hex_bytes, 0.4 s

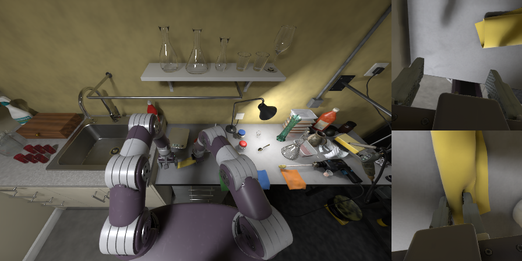R 11 873 485, -6 99 15, -37 -16 91, 20. L -179 810 405, 1 99 -10, 100 0 1, 92. Base. Head 0 48. Camera 1698, 0 74 67, 100 0 0

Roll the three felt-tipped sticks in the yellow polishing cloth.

8066AE7C18CC809802CFF800800800800800800063800800800800800
